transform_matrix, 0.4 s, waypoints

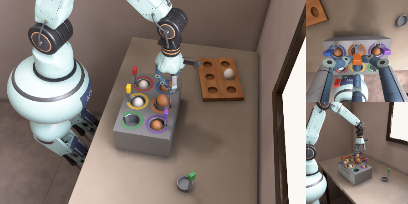R 408 -126 233, -2 1 -100, -61 -79 0, 11, tips 0 -19 146, 16 9 146, -3 2 145. Base. Camera 446 -960 1088, -7 66 -75, 99 10 -1
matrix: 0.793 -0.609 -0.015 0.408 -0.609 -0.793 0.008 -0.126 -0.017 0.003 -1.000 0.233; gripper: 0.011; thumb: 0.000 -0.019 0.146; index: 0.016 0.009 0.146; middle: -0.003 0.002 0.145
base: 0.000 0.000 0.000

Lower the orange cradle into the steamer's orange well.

matrix: 0.793 -0.609 -0.015 0.407 -0.609 -0.793 0.008 -0.126 -0.017 0.003 -1.000 0.223; gripper: 0.000; thumb: 0.000 -0.003 0.138; index: 0.000 -0.008 0.135; middle: 0.008 -0.004 0.138
